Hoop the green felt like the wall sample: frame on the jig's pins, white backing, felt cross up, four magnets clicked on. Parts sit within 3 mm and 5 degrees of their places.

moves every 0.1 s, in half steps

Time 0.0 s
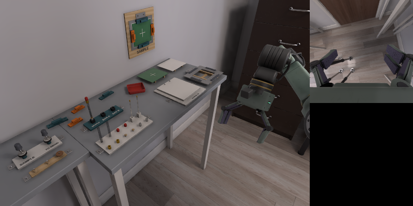C536 R564615365465586464438508578120e641595451

hold
B500497500
B498490500
B497481500
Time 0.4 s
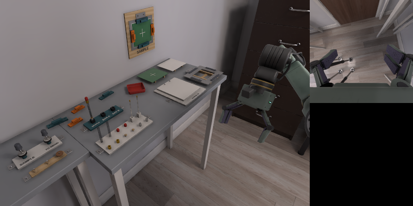C536 R566615366465587464438508578120e642595452

B495472500
B494467500
B494465500
B495467499
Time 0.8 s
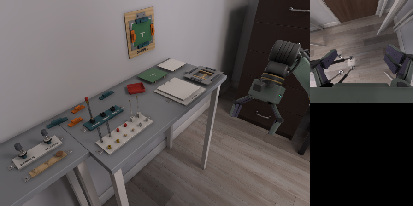C536 R576615374465586464439508578120e653595460

B495471499
B496478500
B498488500
hold
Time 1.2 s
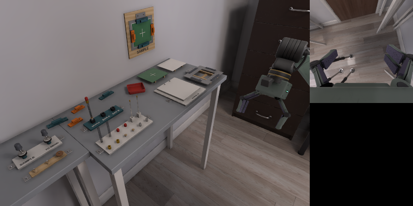C536 R585615380465586464439508579120e661595465

hold
hold
hold
hold
hold
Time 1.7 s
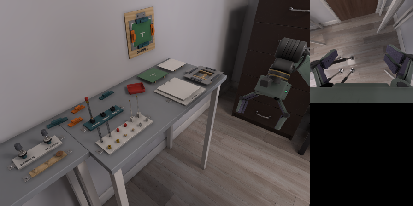C536 R584615379465586464439508579120e661595465

hold
B506494500
B514485500
B521478500
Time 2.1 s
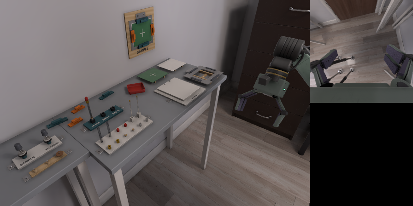C536 R584615384465587464439508579120e661595469

B523477500
B518482500
hold
hold
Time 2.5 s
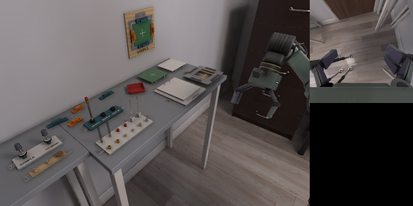C536 R584615394465586463439509578120e661595479

hold
hold
hold
hold
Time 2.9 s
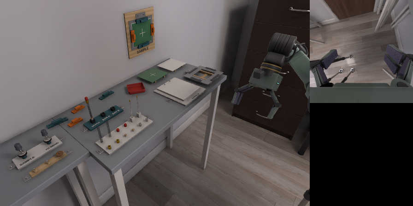C536 R584615393465586464439508579120e661595479

R499498503
R495494526
R487492552502498499493
R482492581506498494500
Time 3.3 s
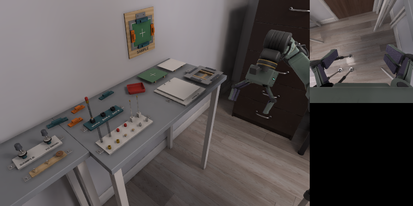C536 R582614400466587464438508578116e663598479

R477496601509496492489
R474498612513496490500
R474500614517496490494
R474500614523498491500
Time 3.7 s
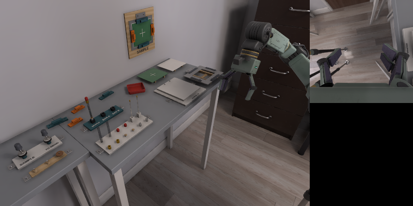C536 R577613423473592471436505577102e664599479

R472502615527500495491
R473502613529502498500
R474502614533502504491
R472502615533502508500
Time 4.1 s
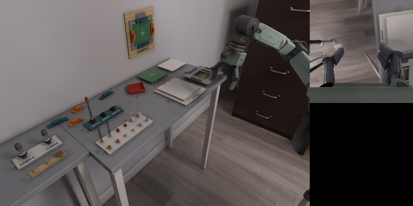C536 R570614447473596490436490577090e664596478

R472502615532502511492
R471502618530502507500
R474502614524498504493
R473502613512494493500
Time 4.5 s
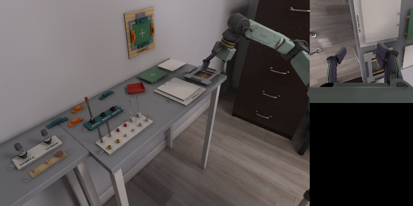C536 R564615471469595506437474573080e665595478

R474504612501492483500e456466501
R473504613494492475500e438448498
R473504610492490475500e426442494
R474504614492490475500e409444490
